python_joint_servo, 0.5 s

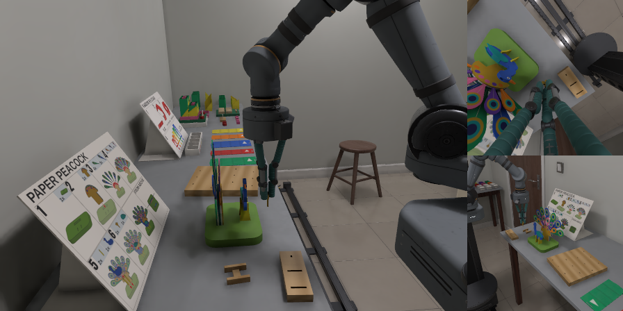R joints -38 -20 21 113 -14 54 -136, 354 378 151, 0 0 -100, -1 -100 0, 8. Torso joints 728. Base. Camera -326 461 476, 95 -1 -32, -3 -100 -4
arm.servo_j([-0.665, -0.358, 0.366, 1.966, -0.245, 0.945, -2.367])
arm.gripper.move(0.008)
torso.move(0.728)
base.move(0.000, 0.000, 0.000)

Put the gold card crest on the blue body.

arm.servo_j([-0.668, -0.269, 0.522, 1.353, -0.442, 1.507, -2.680])
arm.gripper.move(0.007)
